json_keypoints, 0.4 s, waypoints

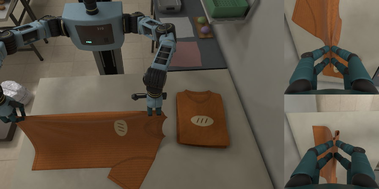R 602 -314 275, 9 0 -100, -100 0 -9, 0, tips 18 -1 130, 19 16 130, -19 13 131, -19 -3 131. L 603 283 276, 9 0 -100, -100 0 -9, 1, tips 19 6 131, 19 -12 131, -19 -12 132, -19 5 132. Base. Camera 962 210 1023, -51 3 -86, 6 100 0
{"right": {"points": [591.7, -314.0, 394.7, 612.1, -314.1, 276.1, 592.1, -314.1, 274.3], "thumb": [18.3, -0.7, 130.2], "index": [18.6, 15.6, 130.3], "middle": [-18.6, 12.9, 131.1], "ring": [-18.6, -3.5, 131.0]}, "left": {"points": [592.1, 283.0, 395.9, 592.4, 283.3, 275.5, 613.2, 283.3, 277.3], "thumb": [18.7, 5.6, 130.6], "index": [18.6, -11.5, 131.4], "middle": [-18.6, -11.5, 131.8], "ring": [-18.6, 4.7, 132.0]}, "base": [0.0, 0.0, 0.000]}

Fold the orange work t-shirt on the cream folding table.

{"right": {"points": [591.1, -314.2, 395.5, 611.5, -314.4, 276.9, 591.6, -314.4, 275.1], "thumb": [18.4, 26.1, 109.5], "index": [18.6, -25.8, 101.4], "middle": [-18.6, -30.3, 98.3], "ring": [-18.6, 36.2, 95.1]}, "left": {"points": [593.0, 283.9, 396.0, 591.9, 284.1, 275.5, 611.9, 284.1, 277.0], "thumb": [18.6, -23.3, 109.4], "index": [18.6, 32.5, 95.9], "middle": [-18.6, 32.5, 96.0], "ring": [-18.6, -38.6, 93.2]}, "base": [0.0, 0.1, 0.000]}
